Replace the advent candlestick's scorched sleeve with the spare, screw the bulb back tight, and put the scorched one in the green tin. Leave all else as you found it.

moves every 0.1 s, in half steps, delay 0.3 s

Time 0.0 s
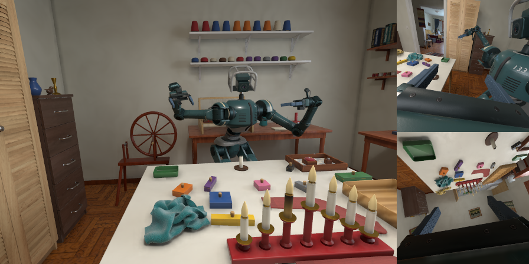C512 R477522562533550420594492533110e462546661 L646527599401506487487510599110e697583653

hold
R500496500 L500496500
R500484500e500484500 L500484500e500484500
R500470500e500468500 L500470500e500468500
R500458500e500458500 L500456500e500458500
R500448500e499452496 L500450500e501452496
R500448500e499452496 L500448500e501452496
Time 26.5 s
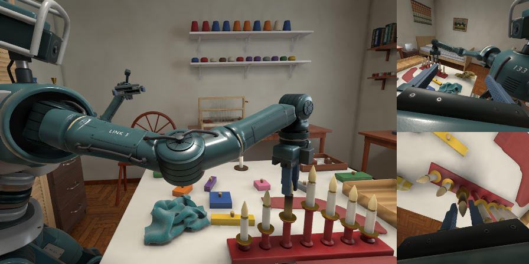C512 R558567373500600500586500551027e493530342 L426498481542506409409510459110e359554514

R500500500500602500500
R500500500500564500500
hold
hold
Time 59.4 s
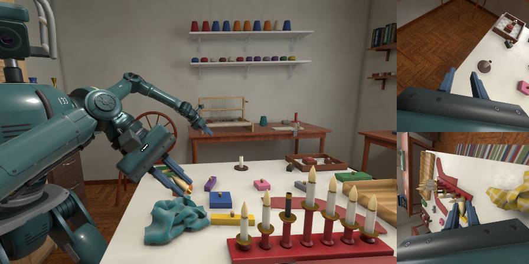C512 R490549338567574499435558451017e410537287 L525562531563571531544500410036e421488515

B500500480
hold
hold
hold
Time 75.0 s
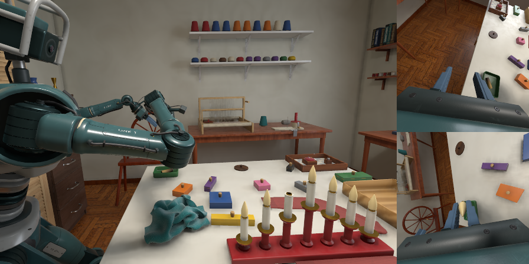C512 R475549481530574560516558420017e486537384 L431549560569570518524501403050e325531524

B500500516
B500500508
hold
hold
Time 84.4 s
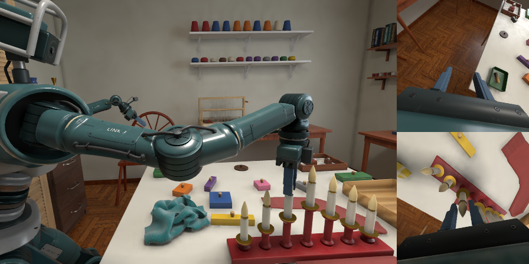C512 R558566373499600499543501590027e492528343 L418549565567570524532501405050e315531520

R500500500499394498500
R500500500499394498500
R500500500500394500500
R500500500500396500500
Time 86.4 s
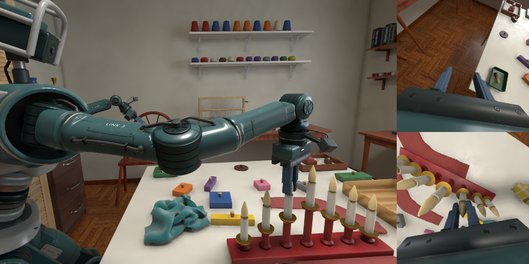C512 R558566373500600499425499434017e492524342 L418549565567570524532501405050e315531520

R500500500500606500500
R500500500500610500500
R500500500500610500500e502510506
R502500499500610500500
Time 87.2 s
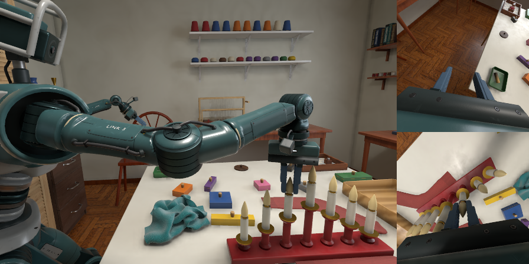C512 R558567373499600499420500560017e492527343 L417549565567570524532501405050e315531520

R502500499500610500500
R502500499500610500500
R502500499500610500500
R502500499500610500500
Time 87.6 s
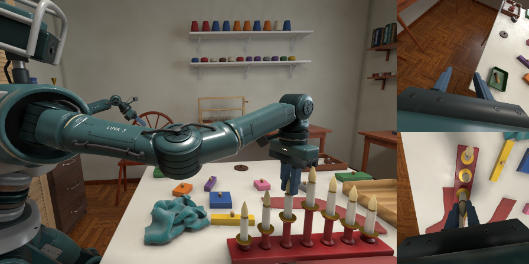C512 R558567373499600499480500598017e492528343 L417549565567570524532501405050e315531520

R502500499500610500500
R502500499500610500500
R502500499500612500500
R502500499500610500500
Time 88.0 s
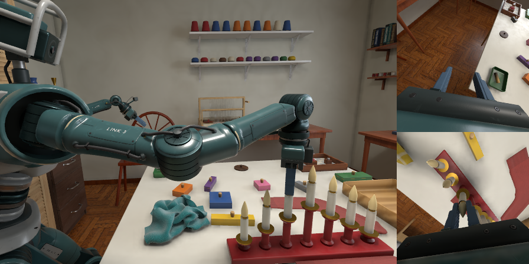C512 R558567373499600500558501582017e492528344 L417549565567570524532501405050e315531520

R502500499500608500500
R502500499500610500500e498512507
R502500499500610500500
R502500499500602500510
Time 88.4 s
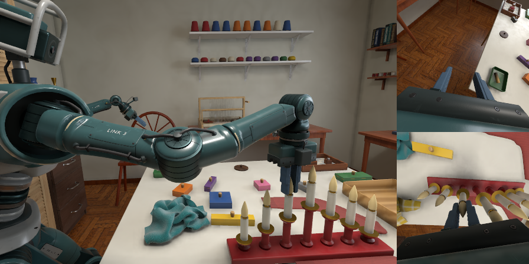C512 R558567373499600500599501513017e492530344 L417549565567570524532501405050e315531520

R502500499499564498500
R500500500500524500500
R500500500500504500500
hold
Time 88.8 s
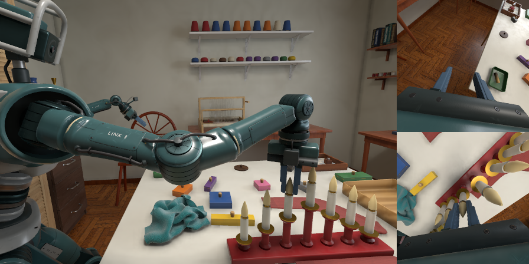C512 R558567373499600500581500441025e491532346 L418549565567570524532501405050e315531520

R500500500
hold
hold
R500500500500454500500
R500500500500408500500
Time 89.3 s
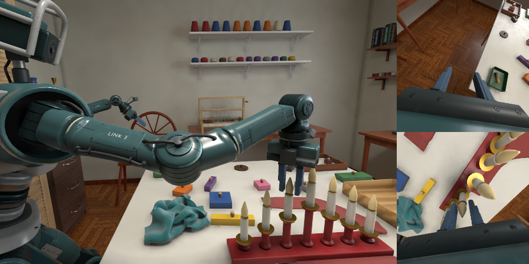C512 R558567373500600500578500437027e491532346 L417549565567570524532501405050e315531520

R500498500500390500500
R500500500500392500500
R500500500500390500500
R500500500499390498500
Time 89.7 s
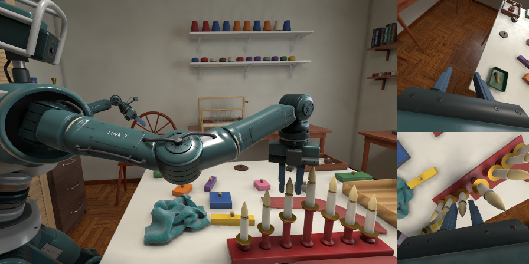C512 R558567373499600500599501486027e492530345 L417549565567570524532501405050e315531520

R500500500499390498500
R500500500500390500500
R500500500500390500500
R500500500500390500500
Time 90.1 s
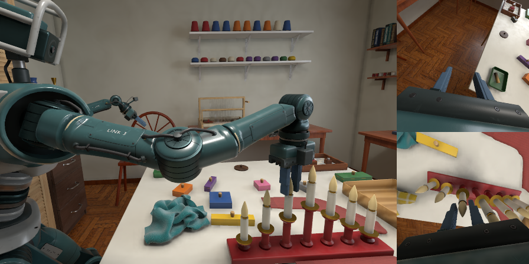C512 R558567373500600499570501571027e491529344 L417549565567570524532501405050e315531520

R500500500500390500500
R500498500500390500500
R500500500500390500500
R500500500500390500500
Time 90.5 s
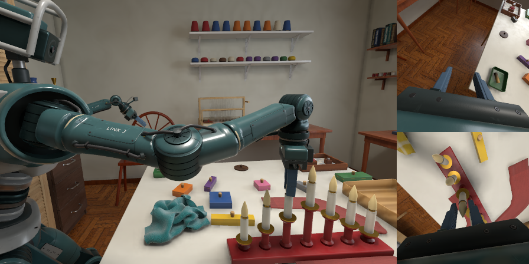C512 R558567373499600499506501600027e492527343 L417549565567570524532501405050e315531520

R500500500502390499500
R500500500502390499500
R500500500500390500500
R500500500500392500500
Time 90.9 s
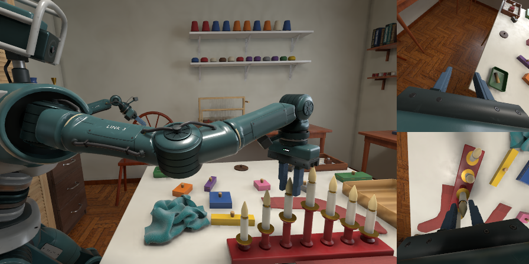C512 R558567373499600500431500572027e491526342 L418549565567570524532501405050e315531520

R500500500500390500500
R500500500499390498500
R500500500500390500500
R500500500500398500500
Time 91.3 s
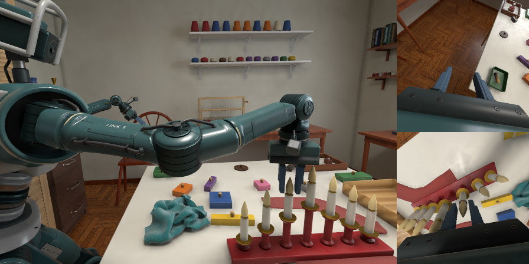C512 R558567373499600500400499498027e492525342 L418549565567570524532501405050e315531520

R500500500500436500500
R500500500500478500500
R500500500
R500500500500500500488
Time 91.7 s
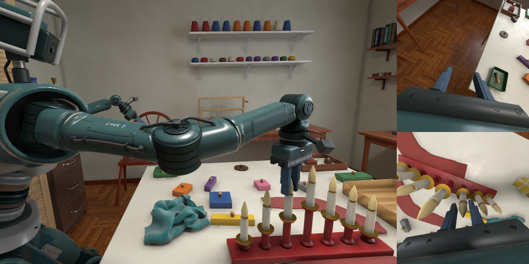C512 R558567373500600499424499435027e491525342 L418549565567570524532501405050e315531520

hold
hold
hold
R500500500500508500500
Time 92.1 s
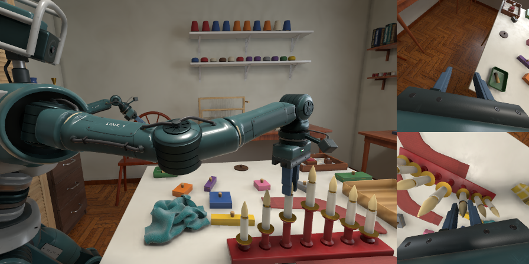C512 R558567373500600499425499434018e491524342 L418549565567570524532501405050e315531520

R500500500500546500497
R500500500500586500500
R500500500500606500500
R500500500500610500500
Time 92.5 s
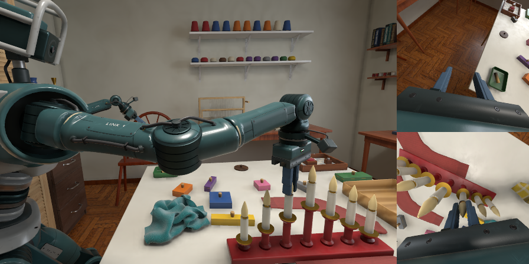C512 R558567373500600499416499446017e491525342 L417549565567570524532501405050e315531520

R500500500500610500500e502512506
R500500500500610500500
R500500500500610500500
R502500501500610500500
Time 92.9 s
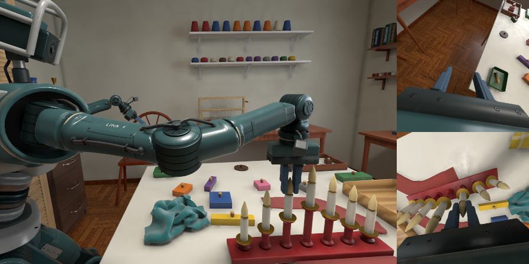C512 R558567373499600499403500523017e491526342 L417549565567570524532501405050e315531520

R502500501500610500500
R502500499500610500500
R502500499500610500500
R502500499500610500500
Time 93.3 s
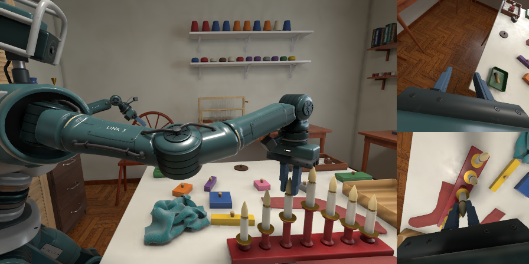C512 R558567373499600499451500587017e492527343 L417549565567570524532501405050e315531520

R502500499500610500500
R502500499500610500500
R502500499500612500500
R502500499500610500500
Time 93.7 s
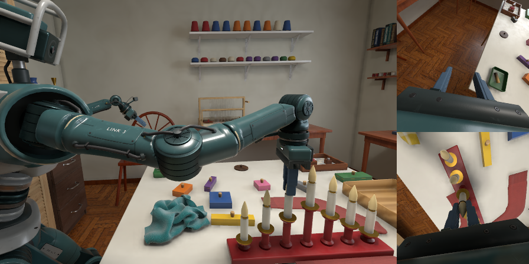C512 R558567373499600499530501595017e492528344 L417549565567570524532501405050e315531520

R502500499500610500500
R500500500500612500500
R501500502500612500500
R501500502500610500500
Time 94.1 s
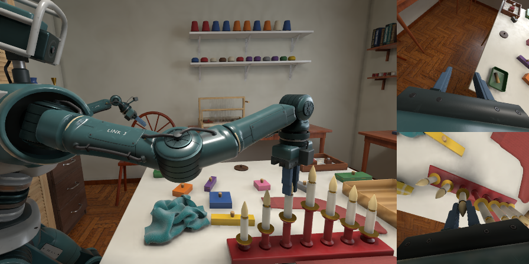C512 R558567373499600500590501543018e492529344 L418549565567570524532501405050e315531520

R501500502500610500500
R502500501500604500514
R502500499500566500500
hold
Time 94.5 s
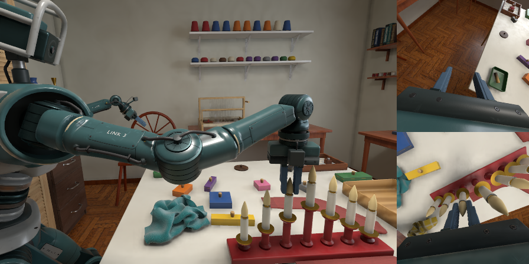C512 R558567373499600499593500463018e491531345 L417549565567570524532501405050e315531520

hold
R500500500
hold
hold
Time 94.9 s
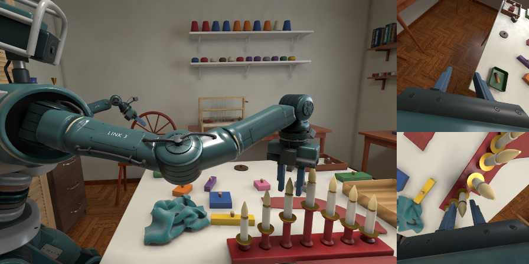C512 R558567373500600499578500438032e492531345 L417549565567570524532501405050e315531520

R500476500
R499448498
R495426497499498496500
R488420493498494492506
R476438482495488483500e487500456
R464466475491484476507
